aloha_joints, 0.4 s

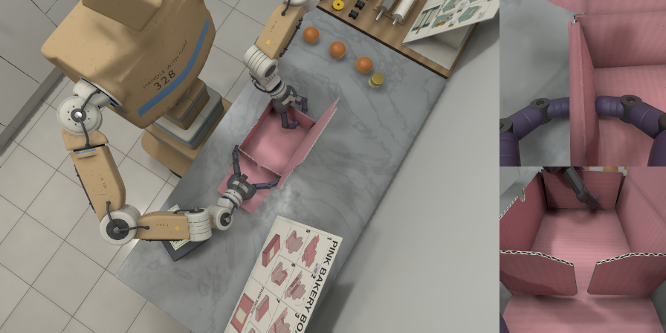R joints 65 42 -76 84 -35 34 138, 447 -84 46, 3 94 -34, 100 -3 0, 126, tips 0 -90 136, 0 91 136. L joints 105 6 -118 111 -71 -40 -76, 484 119 22, 69 -1 -72, -3 -100 -1, 15, tips 0 18 129, 0 -13 130. Torso joints 453. Base. Camera 533 -279 1068, -10 16 -98, 84 55 0
[1.833, 0.101, -2.067, 1.934, -1.239, -0.698, -1.322, 0.12, 0.000, 0.018, 0.129, 0.000, -0.013, 0.130, 1.138, 0.736, -1.334, 1.469, -0.618, 0.600, 2.401, 1.00, 0.000, -0.090, 0.136, 0.000, 0.091, 0.136, 0.453, 0.000, 0.000, 0.000]

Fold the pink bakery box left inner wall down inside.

[1.833, 0.061, -2.075, 1.907, -1.278, -0.685, -1.309, 0.00, 0.000, 0.007, 0.124, 0.000, 0.002, 0.121, 1.137, 0.736, -1.334, 1.468, -0.618, 0.601, 2.399, 1.00, 0.000, -0.091, 0.136, 0.000, 0.092, 0.136, 0.453, 0.000, 0.000, 0.000]
